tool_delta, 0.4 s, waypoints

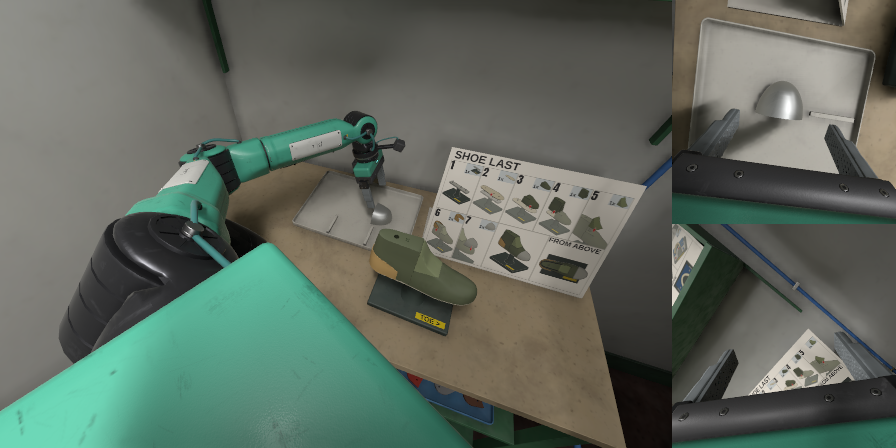R 571 311 118, 40 -7 91, 71 66 -26, 110. L 120 586 630, 29 95 -14, -40 -1 -92, 97. Base. Head 47 49. Camera 692, 0 76 65, 100 0 0

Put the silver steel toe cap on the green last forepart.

R500500500500500500500 L494497576502500500480 B500500500
